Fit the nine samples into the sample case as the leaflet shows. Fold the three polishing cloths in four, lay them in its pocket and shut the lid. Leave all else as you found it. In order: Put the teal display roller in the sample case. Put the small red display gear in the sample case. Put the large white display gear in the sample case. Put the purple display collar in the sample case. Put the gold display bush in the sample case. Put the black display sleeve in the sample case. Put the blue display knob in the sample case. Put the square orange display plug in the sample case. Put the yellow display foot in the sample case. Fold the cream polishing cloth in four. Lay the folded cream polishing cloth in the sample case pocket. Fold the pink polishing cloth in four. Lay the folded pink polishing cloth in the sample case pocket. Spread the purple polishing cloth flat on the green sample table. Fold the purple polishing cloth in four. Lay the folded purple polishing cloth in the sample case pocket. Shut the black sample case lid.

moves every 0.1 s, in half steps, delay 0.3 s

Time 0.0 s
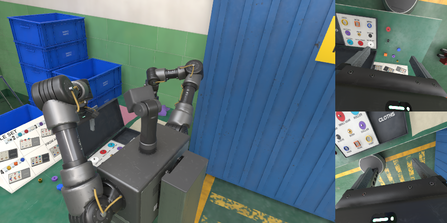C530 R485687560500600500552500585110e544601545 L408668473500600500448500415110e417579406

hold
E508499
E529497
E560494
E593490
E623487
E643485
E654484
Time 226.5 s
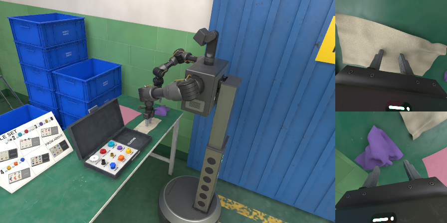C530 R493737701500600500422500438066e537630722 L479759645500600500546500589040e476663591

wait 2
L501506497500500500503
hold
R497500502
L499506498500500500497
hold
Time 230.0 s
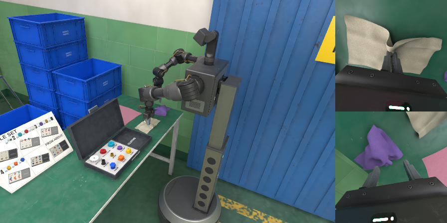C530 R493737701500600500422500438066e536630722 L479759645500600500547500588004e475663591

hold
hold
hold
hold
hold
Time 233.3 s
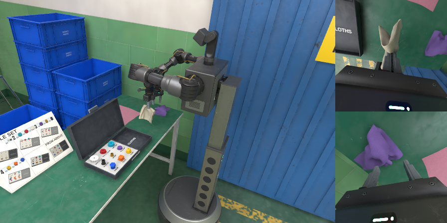C530 R493738701500600500422500438066e536630722 L478716639500600500547500588002e460623586

hold
hold
hold
hold
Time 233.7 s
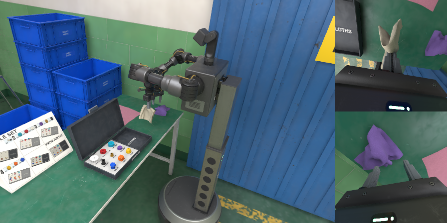C530 R493738701500600500422500438066e536630722 L479716639500600500547500588002e460623587

hold
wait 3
L480498463
L458498429500498500500
L444498408
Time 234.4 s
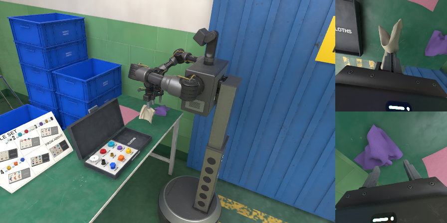C530 R493738701500600500422500438066e536630722 L479717639500600500547500588002e460623587

L442500404500498500500
L445500405500498500500
L448500410
L446498411497498499500e471490411
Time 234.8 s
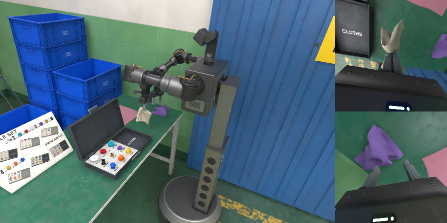C530 R493738701500600500422500438066e536630722 L469716623500600501546500589002e451622571

L444500412497496499500e474486412
L444500412e482490414
L445500414e483494409
L445500414e488494408
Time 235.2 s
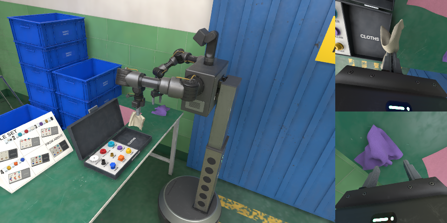C530 R493738701500600499422500438066e537630722 L458716605500600500544500590002e444621552

L445498414500498500500e493492410
L445500414e498492414
L448504419e501498419
L462516439e502504446
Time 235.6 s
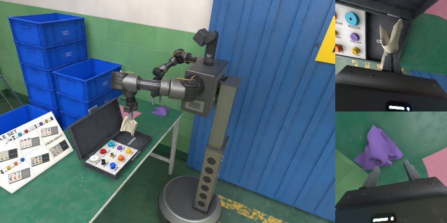C530 R493737701500600500422500438066e537630722 L447716588500600500543500590002e442619534

L480532463
L491542480
L493544483498498501500
L495542491
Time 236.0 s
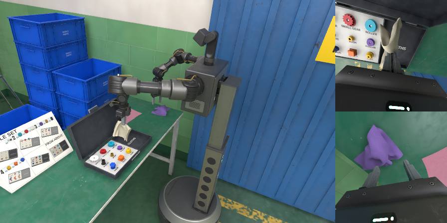C530 R493737701500600500422500438066e537630722 L439719575500600500543500590002e442620522

L501542502
L510538517493500504500
L515536531486500508500
L518534540483500510500
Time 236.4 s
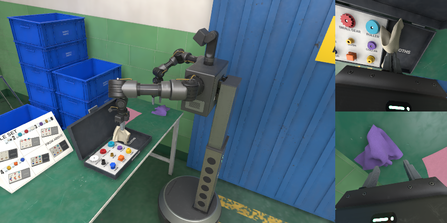C530 R493738701500600500422500438066e537630722 L438728573500600499542501591002e442626523

L518534540481500511500
L519534538480500509500
L518534536480500509500
L518534536480500509500
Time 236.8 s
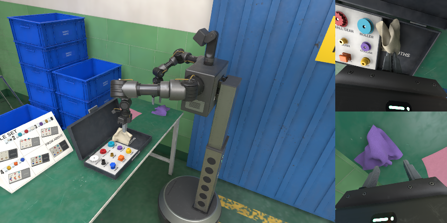C530 R493738701500600500422500438066e537630722 L441735580495599488542513590002e443632539

L516534537481500511500
L519534538481500511500
L519536538481500511500
L518534536480502509500
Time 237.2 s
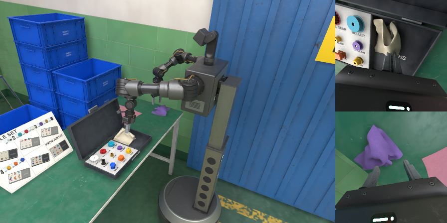C530 R493737701500600500422500438066e536630722 L444742587489596475540528587002e447638558

L518534536480502509500
L517534534480500509500
L515532531483500510500
L511520519488500507500
